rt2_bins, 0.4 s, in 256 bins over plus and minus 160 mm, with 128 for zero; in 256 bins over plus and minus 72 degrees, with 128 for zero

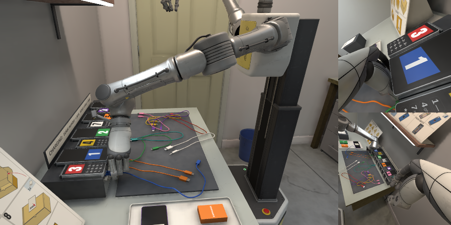R 478 -166 519, -12 12 -99, 72 69 0, 23, tips 15 31 134, 25 70 135, 6 71 135, -11 71 131. L 681 572 27, 9 5 -99, 20 -98 -3, 12, tips 16 -31 122, 18 -71 123, 7 -47 80, -11 -43 71. Base. Camera 516 1117 487, -1 -91 -41, -100 1 0

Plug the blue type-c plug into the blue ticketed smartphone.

0 128 128 128 128 128 128 198 128 128 128 128 128 128 128 128 128 128 128 128 98 126 169 128 128 143 224 128 128 128 128 128 128 128 128 128 128 128 128 128 128 128
